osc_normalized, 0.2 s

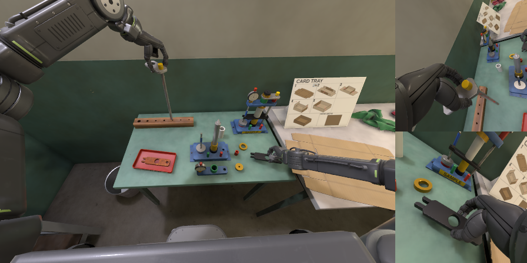R 459 -414 51, 5 9 -99, 94 -34 2, 35, tips 12 15 104, 19 62 105, 6 62 105, -8 34 48, -18 34 44. L 625 110 470, -1 0 -100, -70 72 0, 35, tips 12 -14 105, 19 -61 105, 6 -61 105, -8 -36 47, -18 -35 43. Base. Head -3 50. Camera 133 -6 688, 64 -3 -77, -5 -100 0

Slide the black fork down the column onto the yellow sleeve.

[0.000, 0.000, 0.000, 0.000, 0.000, 0.000, 0.50, 0.000, 0.000, 0.000, 0.000, 0.000, 0.000, 0.000, 0.000, 0.000, 0.000, 0.000, 0.000, 0.000, 0.000, 0.000, 0.000, 0.000, 0.000, 0.000, 0.000, 0.000, 0.51, 0.000, 0.000, 0.000, 0.000, 0.000, 0.000, 0.000, 0.000, 0.000, 0.000, 0.000, 0.000, 0.000, 0.000, 0.000, 0.000, 0.000, 0.000, 0.000, 0.000]
